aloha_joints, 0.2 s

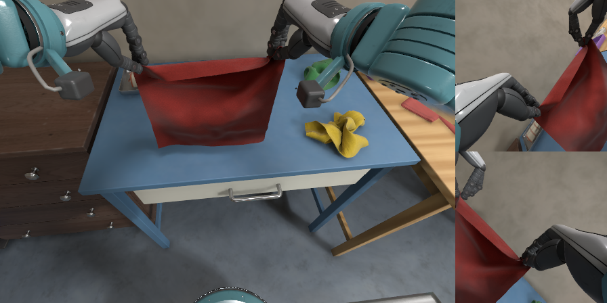R joints 75 44 -47 141 27 -87 58, 518 -126 1070, 56 15 -81, 78 21 58, 0, tips 15 42 124, 23 49 125, 4 50 126. L joints 143 49 -119 134 44 -48 86, 521 107 1063, 41 -19 -89, -81 37 -45, 0, tips 14 -36 126, 21 -50 125, 4 -51 126. Torso joints 219. Base. Head -6 54. Camera 178 -7 1263, 58 -6 -81, -10 -99 0
[2.500, 0.855, -2.085, 2.332, 0.762, -0.842, 1.509, 0.00, 0.014, -0.036, 0.126, 0.021, -0.050, 0.125, 0.004, -0.051, 0.126, 1.305, 0.765, -0.821, 2.469, 0.479, -1.525, 1.013, 0.00, 0.015, 0.042, 0.124, 0.023, 0.049, 0.125, 0.004, 0.050, 0.126, 0.219, 0.000, 0.000, 0.000, -0.101, 0.948]

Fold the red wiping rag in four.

[2.473, 0.825, -2.090, 2.324, 0.774, -0.851, 1.507, 0.00, 0.017, -0.057, 0.118, 0.020, -0.039, 0.121, 0.005, -0.046, 0.123, 1.297, 0.775, -0.820, 2.459, 0.513, -1.535, 1.008, 0.00, 0.016, 0.059, 0.118, 0.020, 0.037, 0.120, 0.005, 0.044, 0.123, 0.219, 0.000, 0.000, 0.000, -0.100, 0.948]
